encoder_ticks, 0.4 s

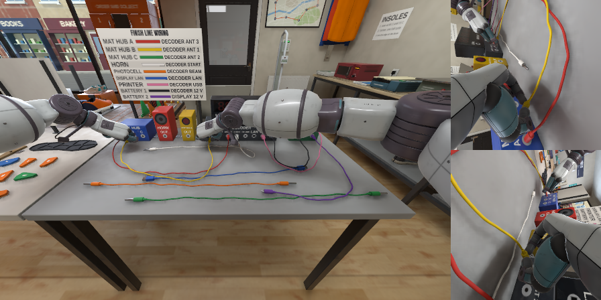R joints 132 27 -101 89 75 -31 -29, 918 77 36, 66 -2 -75, 3 100 0, 0, tips 25 44 133, 27 72 136, 9 56 78. L joints 134 63 -102 76 126 -47 -107, 913 474 36, 66 10 -75, -2 99 12, 0, tips 24 -44 133, 27 -73 136, 9 -56 78. Torso joints 279. Base. Head 0 33. Camera 268 0 398, 84 0 -55, 0 -100 0
3555,2358,895,3058,2900,1695,1716,0,25,44,133,27,72,136,9,56,78,3571,2770,886,2918,3487,1512,831,0,24,-44,133,27,-73,136,9,-56,78,279,0,0,2048,2048,2424

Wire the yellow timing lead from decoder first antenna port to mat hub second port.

3549,2347,896,3027,2927,1702,1680,0,26,50,131,28,65,132,9,56,79,3566,2750,880,2885,3509,1516,805,0,25,-51,131,28,-65,132,9,-55,79,279,0,0,2048,2048,2424
